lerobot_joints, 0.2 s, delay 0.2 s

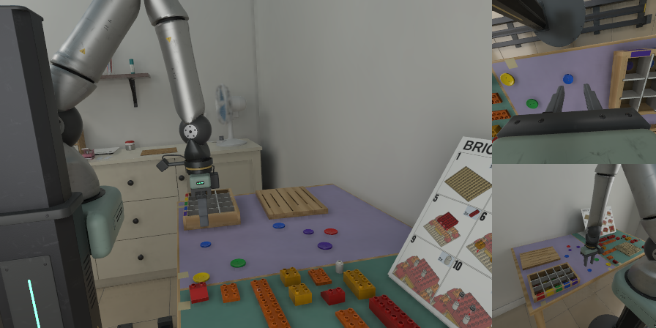R joints 75 29 -8 144 30 8 -18, 79 -298 68, 0 -1 -100, 100 -7 0, 37. Torso joints 539. Base. Camera -727 -252 369, 96 -19 -21, -21 -98 -6
{"j1.pos": 75.4, "j2.pos": 29.2, "j3.pos": -7.8, "j4.pos": 143.9, "j5.pos": 30.4, "j6.pos": 7.8, "j7.pos": -18.4, "grip.pos": 34, "t1.pos": 539.0, "forward.pos": 0.0, "left.pos": 0.0, "turn_left.pos": 0.0}

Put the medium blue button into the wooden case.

{"j1.pos": 81.3, "j2.pos": 31.7, "j3.pos": -4.4, "j4.pos": 144.1, "j5.pos": 30.2, "j6.pos": 4.6, "j7.pos": -21.2, "grip.pos": 34, "t1.pos": 539.0, "forward.pos": -0.1, "left.pos": 0.0, "turn_left.pos": 0.0}
